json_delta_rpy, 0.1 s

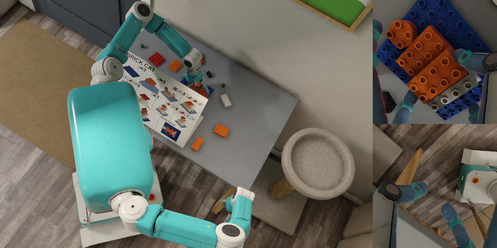R 458 -282 64, 0 0 -100, -75 66 0, 26, tips 0 -20 123, 96 0 109, 0 20 123, -95 0 110. L 454 329 44, 15 -17 -97, -76 -65 -1, 56, tips 0 35 122, 75 0 122, 0 -35 122, -75 0 122. Base. Camera 13 -507 1732, 19 35 -92, 97 -23 11

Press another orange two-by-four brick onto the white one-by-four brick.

{"left": {"grip": 0.33}}
